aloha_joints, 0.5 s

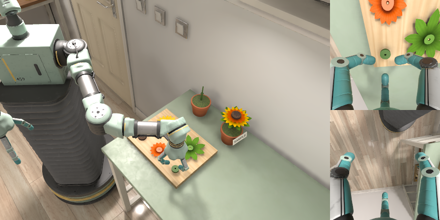R joints 100 5 -75 89 -129 134 127, 450 43 302, 0 0 -100, 0 100 0, 142, tips 0 -82 147, 71 41 147, -71 41 147. L joints 83 17 92 70 63 106 34, 427 628 91, 0 0 -100, -91 42 0, 47, tips 0 32 133, 27 -16 133, -27 -15 133. Torso joints 363. Base. Camera 986 568 1066, -66 2 -75, 3 100 0
[1.448, 0.292, 1.603, 1.227, 1.098, 1.857, 0.600, 0.33, 0.000, 0.032, 0.133, 0.027, -0.016, 0.133, -0.027, -0.015, 0.133, 1.750, 0.096, -1.313, 1.559, -2.255, 2.335, 2.217, 1.00, 0.000, -0.082, 0.147, 0.071, 0.041, 0.147, -0.071, 0.041, 0.147, 0.363, 0.000, 0.000, 0.000]

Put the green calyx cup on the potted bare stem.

[1.352, 0.304, 1.627, 1.166, 1.205, 1.808, 0.664, 0.33, 0.000, 0.032, 0.133, 0.027, -0.016, 0.133, -0.027, -0.016, 0.133, 1.750, 0.095, -1.313, 1.558, -2.256, 2.335, 2.217, 1.00, 0.000, -0.082, 0.147, 0.071, 0.041, 0.147, -0.071, 0.041, 0.147, 0.363, 0.000, 0.000, 0.000]
